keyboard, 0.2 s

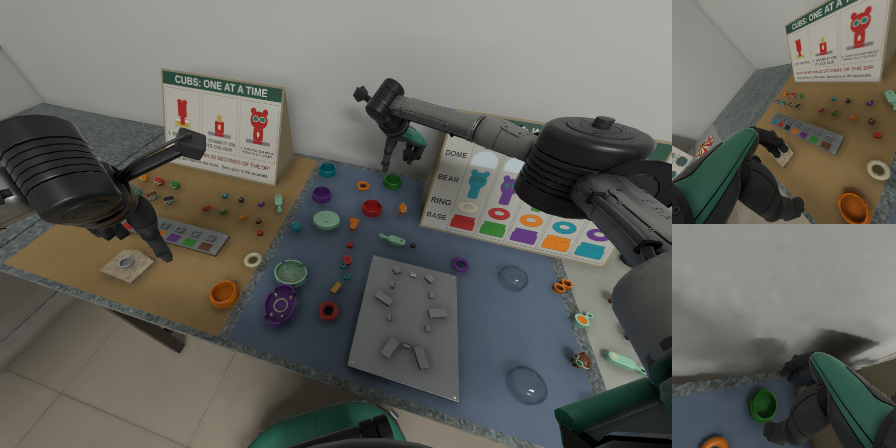R 182 416 588, 0 100 0, 84 0 55, 66, tips 15 6 124, 24 87 126, 7 87 125, -10 40 66, -22 40 59. L -272 323 243, -1 100 0, 71 0 -71, 65, tips 15 -7 124, 24 -87 125, 6 -87 125, -10 -40 66, -22 -39 59. Base. Head -14 42. Camera 492, 2 76 65, 100 -3 0

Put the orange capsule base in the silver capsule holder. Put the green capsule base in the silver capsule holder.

R> f1 L> d24 f39 s5 q6
